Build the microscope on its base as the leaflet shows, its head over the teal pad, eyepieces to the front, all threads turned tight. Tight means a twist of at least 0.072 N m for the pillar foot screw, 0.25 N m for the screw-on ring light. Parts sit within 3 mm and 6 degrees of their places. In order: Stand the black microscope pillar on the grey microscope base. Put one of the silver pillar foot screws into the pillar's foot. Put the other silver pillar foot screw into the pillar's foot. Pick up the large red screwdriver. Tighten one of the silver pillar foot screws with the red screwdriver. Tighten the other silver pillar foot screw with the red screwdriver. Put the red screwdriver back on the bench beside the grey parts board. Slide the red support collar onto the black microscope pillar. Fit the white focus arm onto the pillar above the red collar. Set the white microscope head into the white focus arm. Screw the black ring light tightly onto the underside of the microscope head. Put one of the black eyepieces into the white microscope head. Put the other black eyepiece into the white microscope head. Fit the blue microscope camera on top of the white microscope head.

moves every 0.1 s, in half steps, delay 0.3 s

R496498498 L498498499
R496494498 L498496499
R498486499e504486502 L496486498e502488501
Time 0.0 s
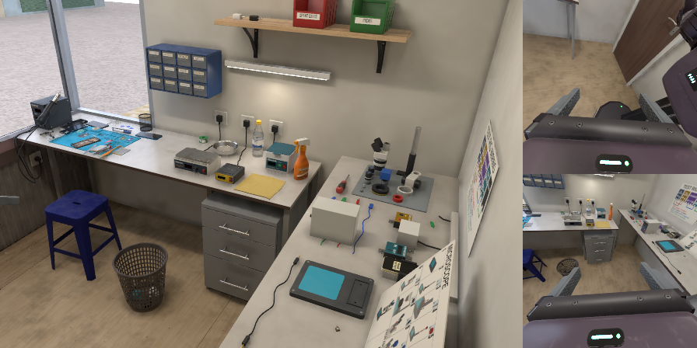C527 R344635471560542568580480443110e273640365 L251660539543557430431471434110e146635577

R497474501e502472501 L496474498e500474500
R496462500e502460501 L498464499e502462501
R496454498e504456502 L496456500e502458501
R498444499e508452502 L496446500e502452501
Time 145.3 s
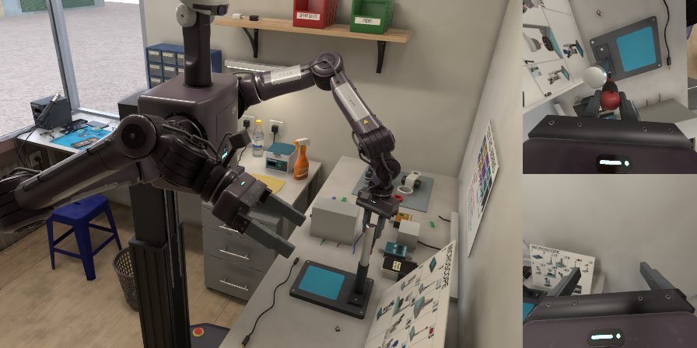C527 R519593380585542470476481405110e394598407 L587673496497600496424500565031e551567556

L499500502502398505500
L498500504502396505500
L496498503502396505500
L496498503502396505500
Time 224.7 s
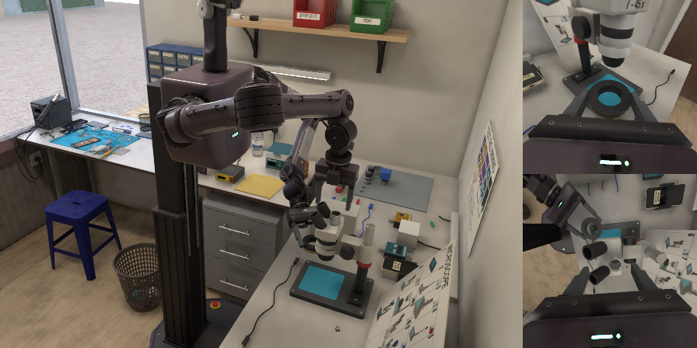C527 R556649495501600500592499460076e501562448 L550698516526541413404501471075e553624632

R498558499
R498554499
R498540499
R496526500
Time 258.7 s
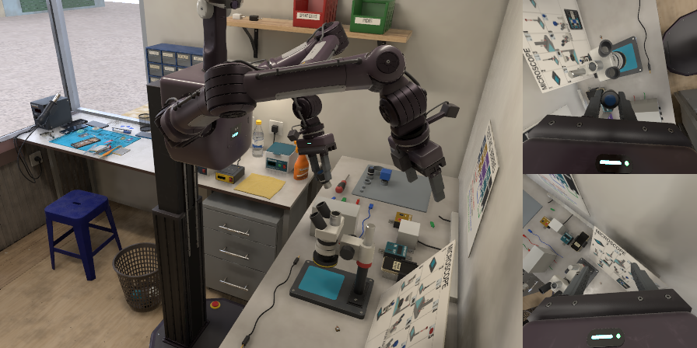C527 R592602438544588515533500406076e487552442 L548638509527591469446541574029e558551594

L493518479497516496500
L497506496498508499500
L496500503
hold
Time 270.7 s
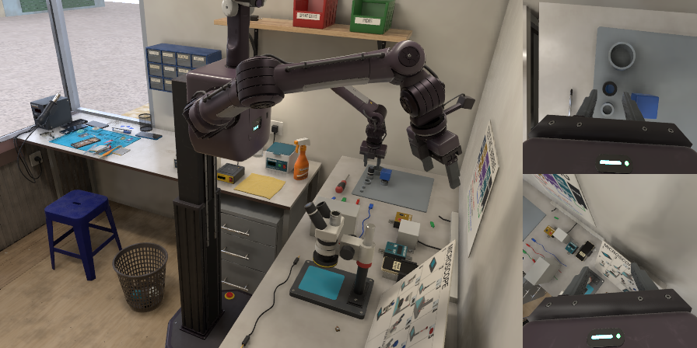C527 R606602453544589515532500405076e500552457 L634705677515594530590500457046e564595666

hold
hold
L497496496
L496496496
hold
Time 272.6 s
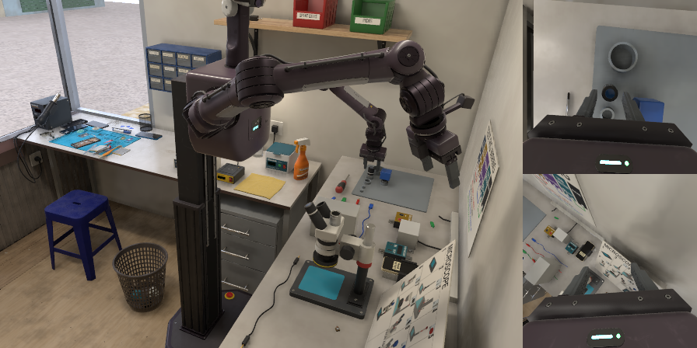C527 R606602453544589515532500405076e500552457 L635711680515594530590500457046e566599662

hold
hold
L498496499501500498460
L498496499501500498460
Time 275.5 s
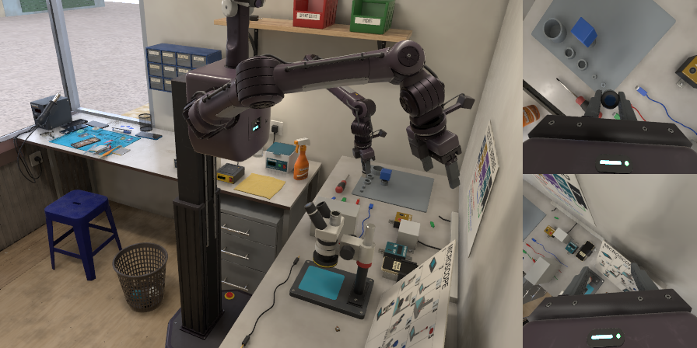C527 R606602453544589515532500405076e500552457 L617690636527595516514513402029e553592675

L461470416508552502500
L463468417508552502500
L461470416508550502500e540482460
L461470416506552501500e541478458
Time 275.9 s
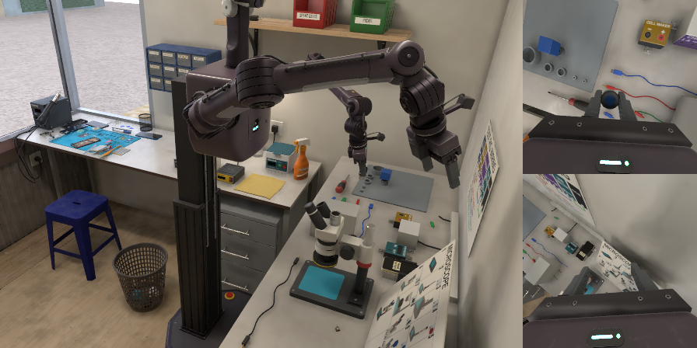C527 R606602453544589515532500405076e500552457 L609684616530595509474518405029e557590672

L461470420507552499500e541478453
L461470420507552499500
L460470420508552497500
L457468420508552497500
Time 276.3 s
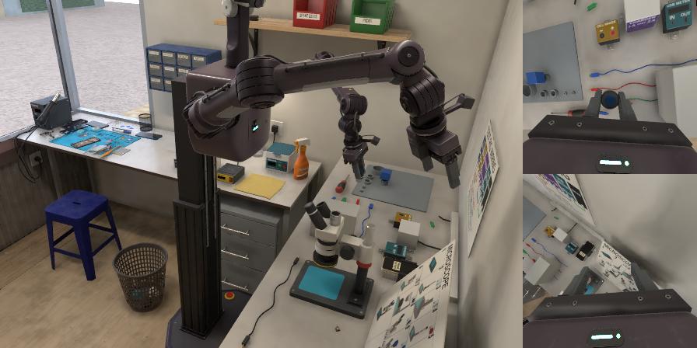C527 R606602453544589515532500405076e500552457 L599676596532595501435523428029e567585662

L457468420508552497500e537472429
L455468420508552497500e534462423
L453468419509552496500e529452420
L453466420507552495500e519448418
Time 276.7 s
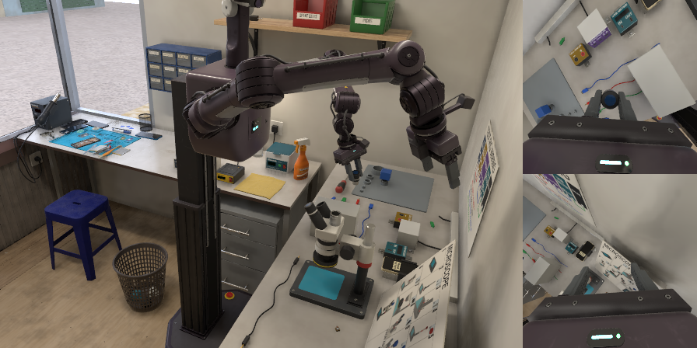C527 R606602453544589515532500405076e500552457 L592671580533594495414528456029e573582653

L451466420507552495500e513456419
L449466419507550495500
L447466418506550492500
L447464418506552492500
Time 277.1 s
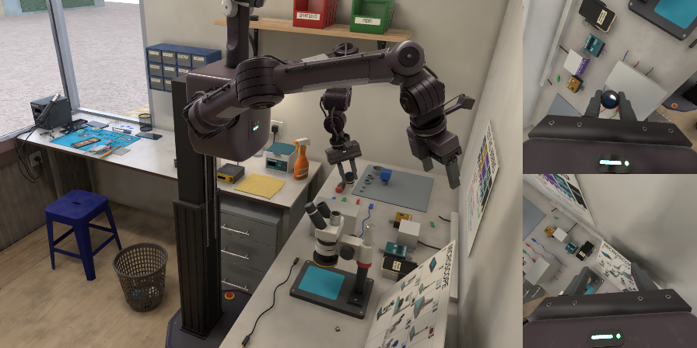C527 R606602453544589515532500405076e500552457 L581663560533593487406534501029e580569631

L445464417506552492500
L443464418504552491500e489472428
L443464418503552490500e483472431
L441464417503552490500
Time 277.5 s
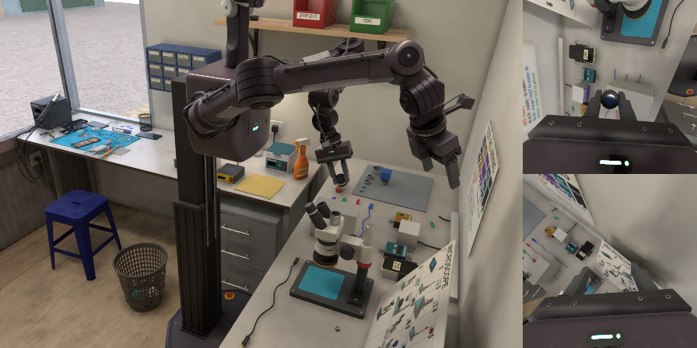C527 R606602453544589515532500405076e500552457 L570656544532593480414537534029e580565617

L443466422501552489500
L448468429499550488500
L459476448498542490500
L473484469498532495500
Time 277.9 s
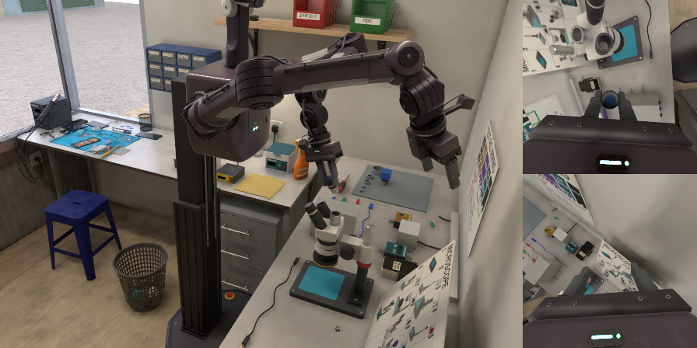C527 R606602452544588515532500405076e500552457 L558649525529591471437541566029e576559601

L487490485499520497500
L495496497
L497498501498502499500
hold
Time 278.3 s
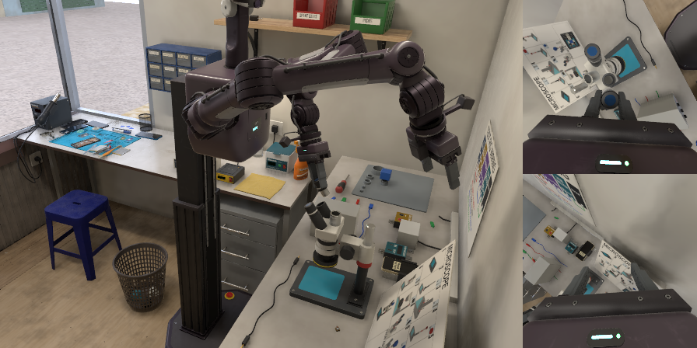C527 R606602452544588515532500405076e500552457 L548643512524589462466545583029e573556594

L498498504500500500500
hold
L498498504
hold
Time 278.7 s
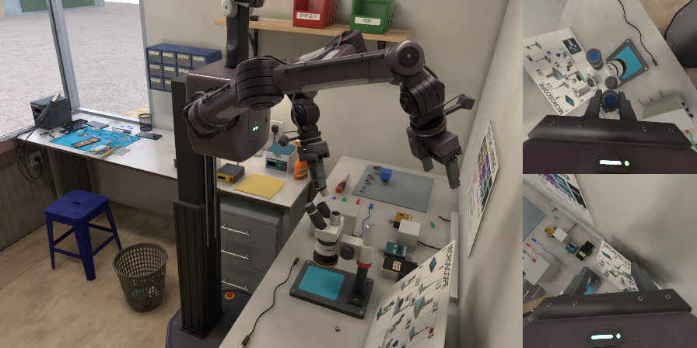C527 R606602452544588515532500405076e500552457 L548643511524589461468545583029e573556593

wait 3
L483508494
L470518485
L474520485
L487518489
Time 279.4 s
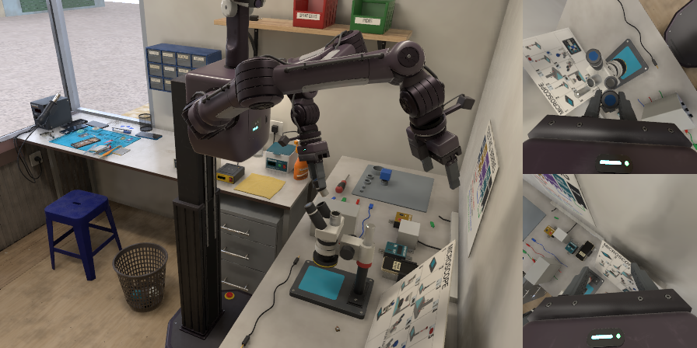C527 R606602452544588515532500405076e500552457 L548643511524589461468545584029e573556593

L500514496
L506512501
L508510502
L509510500
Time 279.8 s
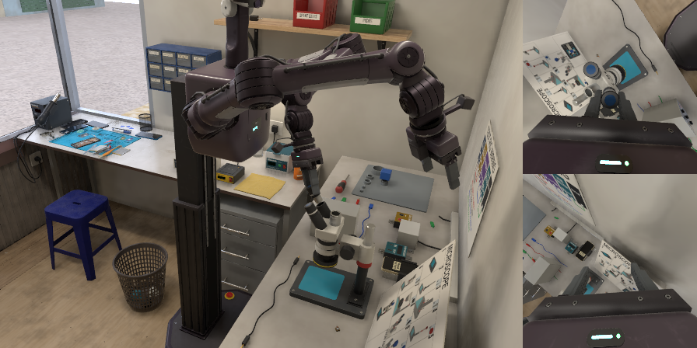C527 R605602452544588515532500405076e500552457 L543647508524589461468545584029e571558586

L507512499
L505512498
L505510498
L506510501
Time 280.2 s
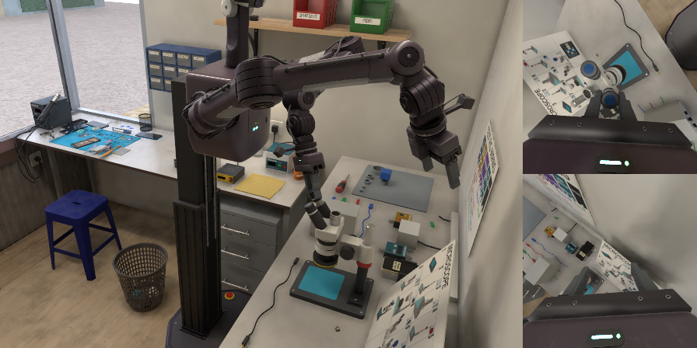C527 R606602453544589515532500405076e500552457 L545650507524589461468545584029e572560586

hold
hold
L499500502
hold
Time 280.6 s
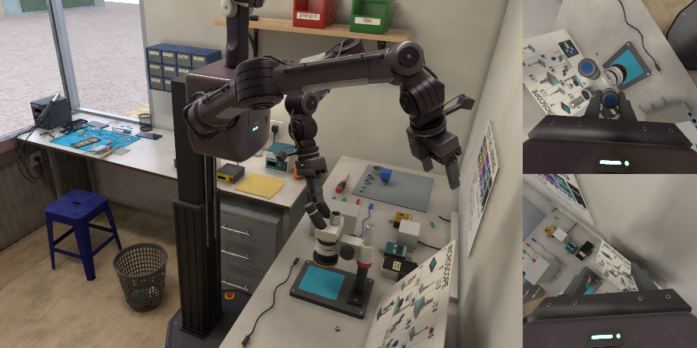C527 R606602452544588515532500405076e500552457 L547653506524589461468545584029e573561586

hold
hold
L498500504500500500513
hold
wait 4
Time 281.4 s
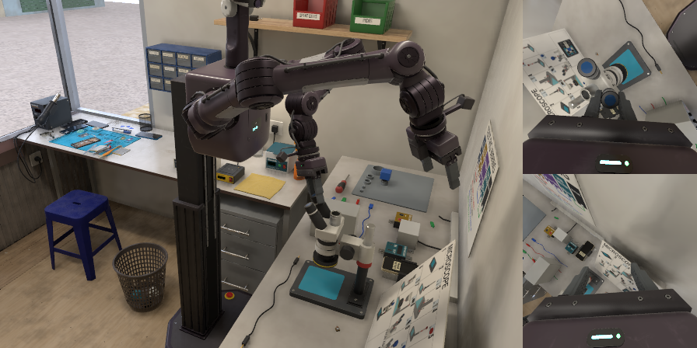C527 R606602452544588515532500405076e500552457 L547653506524589461468545584029e573561586

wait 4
L500498504
L501498507
hold
hold
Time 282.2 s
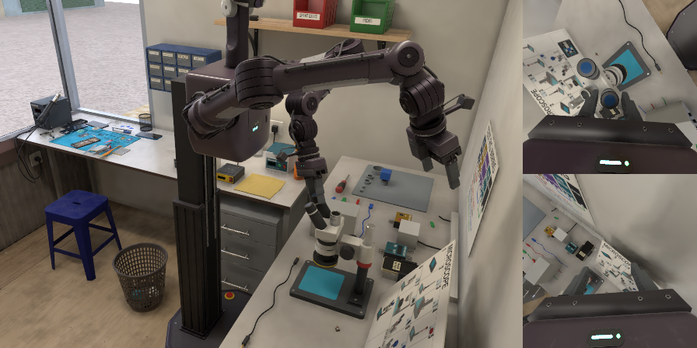C527 R606602452544588515532500405076e500552457 L547653506524589461468545584042e573562586

hold
L492478512
L490456524
R497498505 L503454539501490503500
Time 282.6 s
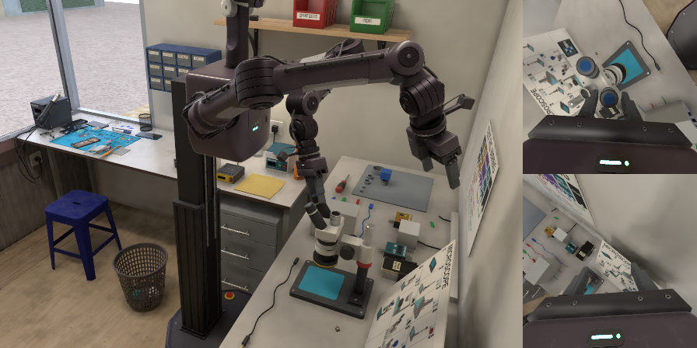C527 R606602452544588515532500405076e500552457 L547653507524589461468545584042e573561586

L521466553501478507500
L545484572502468510500e517494569
L567500589502464510500e521504589
L574510597502462510500e521516602
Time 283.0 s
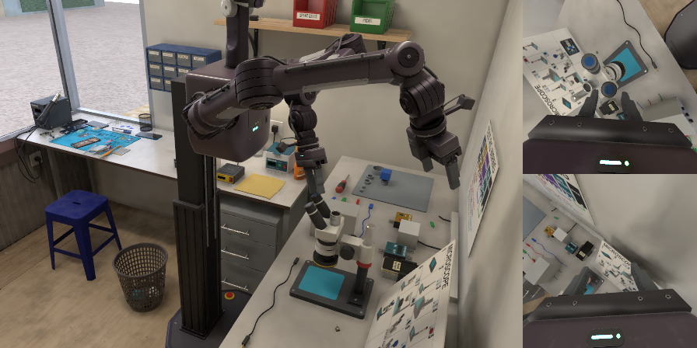C527 R606602452544588515532500405076e500552457 L547646511524589462465544583042e573558591

L574514597502462510522e515524604
L573518595502464510500e509530603
L572522594499462511500e500532603
L570526593499462511500
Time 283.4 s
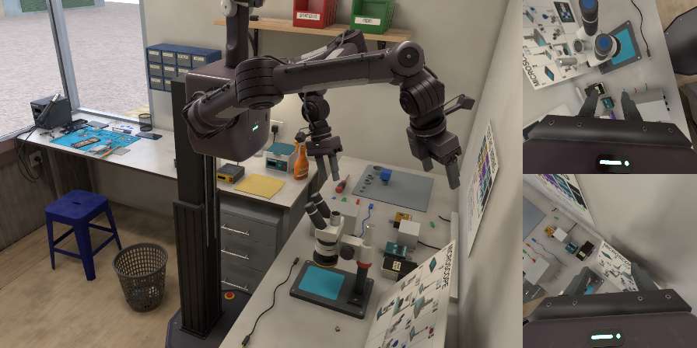C527 R606602453544589515532500405076e501552457 L563646532527592471439539569042e578560616

L571530591499462511500
L572534589497460510500
L569536590496458512500
L566536591495458511500
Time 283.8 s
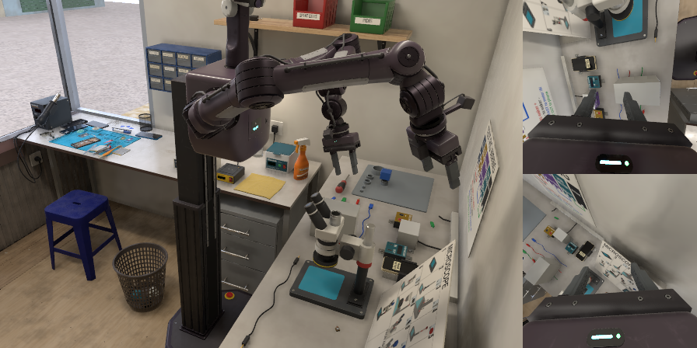C527 R606602453544588515532500405076e500552457 L577650550526594477421534551057e577565634

L566538591496458509500e467534566
L563542589496460509500e468532555
L561542588494460508500e466530550
L557544591492458507500e467532544
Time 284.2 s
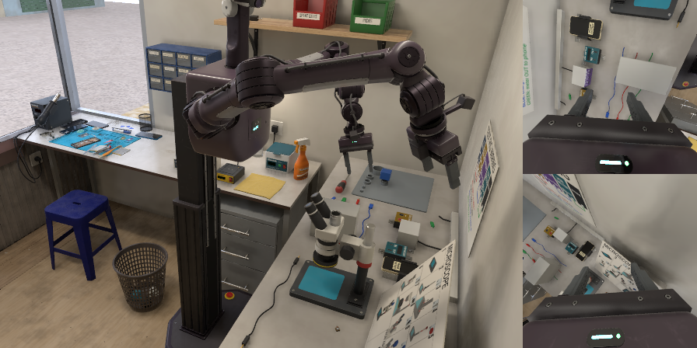C527 R606602453544588515532500405076e500552457 L593659569524596482406527522064e572575653

L556544593492458507500e467526539
L553544596492460507500
L551542595491462504500
L551542595492464503500
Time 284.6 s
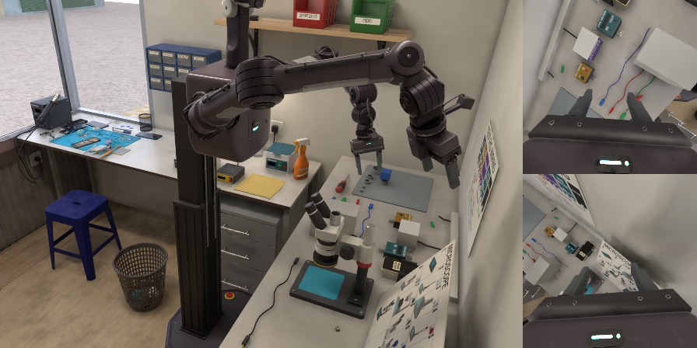C527 R606602453544589515532500405076e500552457 L608668589522596485403520490064e563583666

L548542596492464503500
L548540597490464502500
L545538598490464502500
L544536600492466503500
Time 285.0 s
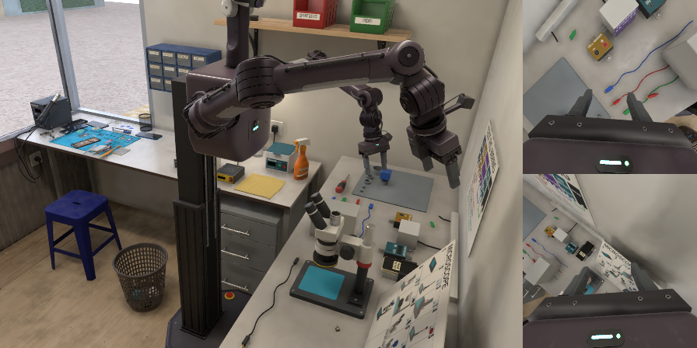C527 R606602453544589515532500405076e500552457 L620679611522596485409514461064e556588673

L543536602493468501500
L541536601492468498500
L541536601492466498500
L541534601492466498500
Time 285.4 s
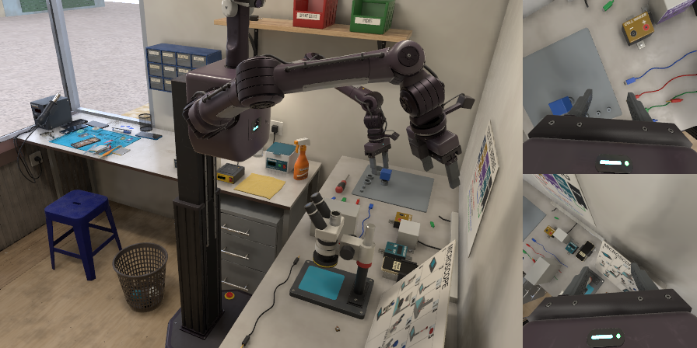C527 R606602453544589515532500405076e500552457 L631688633523596484423508437064e553591675

L539532593492468498500
L530526571494474499500
L518520545496480498500
L509510522499486497500
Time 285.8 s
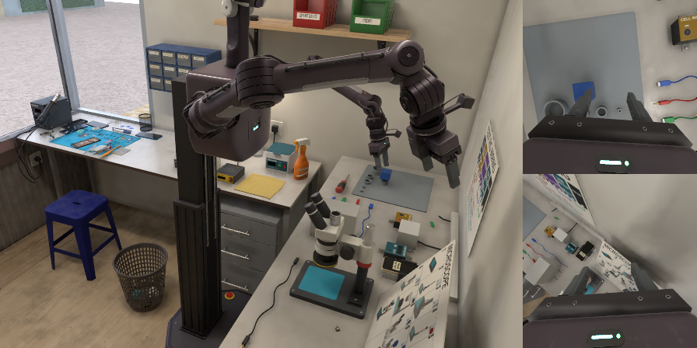C527 R606602453544589515532500405076e500552457 L641697656527595484442503419064e556593673

L501502507
L497498501500498500500
hold
hold
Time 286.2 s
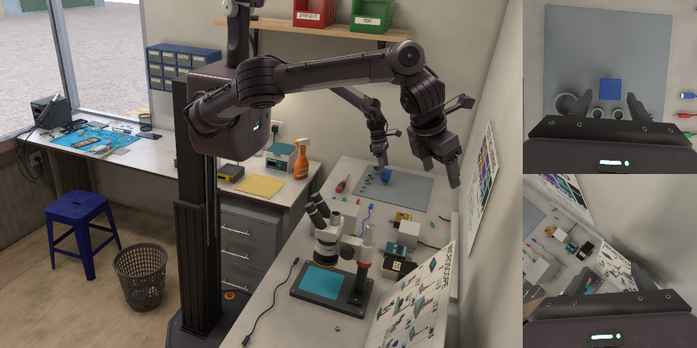C527 R606602453544589515532500405076e500552457 L647702667530594485456500410064e560596670

hold
hold
L496496498
L494496495
hold
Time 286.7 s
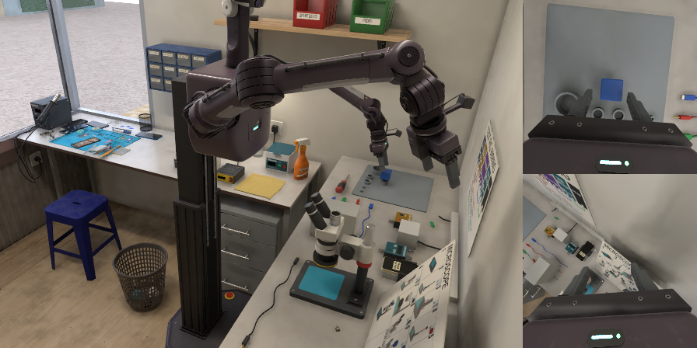C527 R606602453544589515532500405076e500552457 L647702668530594485457500410064e560596669

L496496498
hold
hold
hold
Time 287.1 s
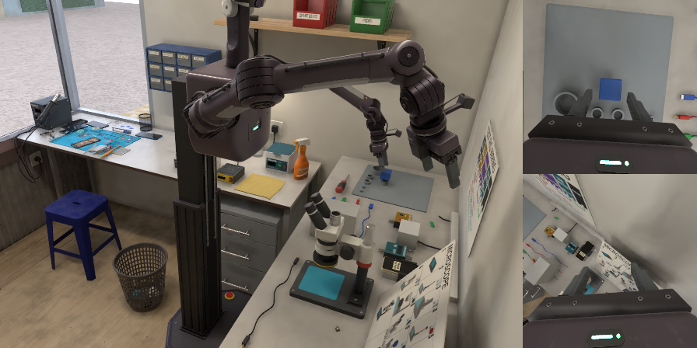C527 R606602453544589515532500405076e500552457 L647702667530594485457500410064e560596670

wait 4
L501514494499500497500
L506532492
L509538491
L511534492
L508524493
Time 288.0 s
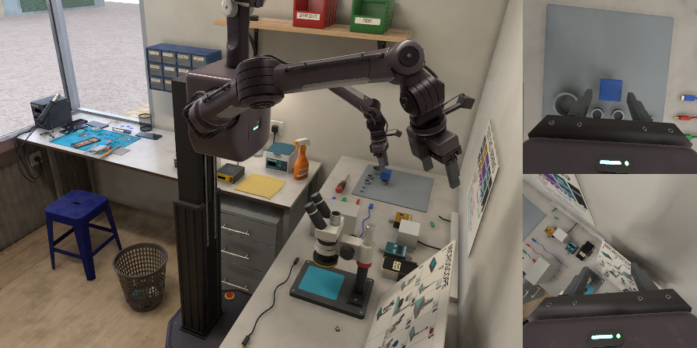C527 R606602453544589515532500405076e500552457 L647704667531594485457500410064e560597669

L503516495
L499506497
hold
hold
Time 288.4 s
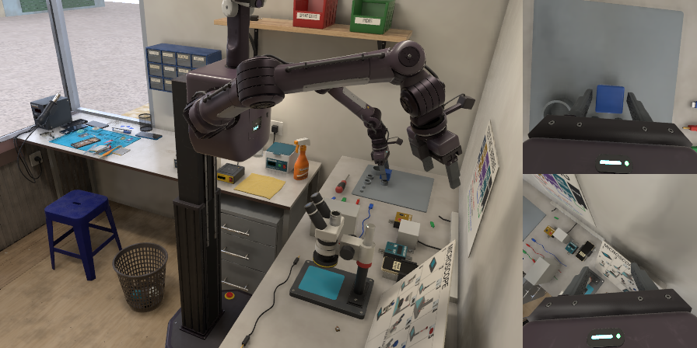C527 R606602453544589515532500405076e500552457 L650712665531594485457500410064e565602664

L496496498501500498460
L496498498501500498460
L498498499500500500460
hold
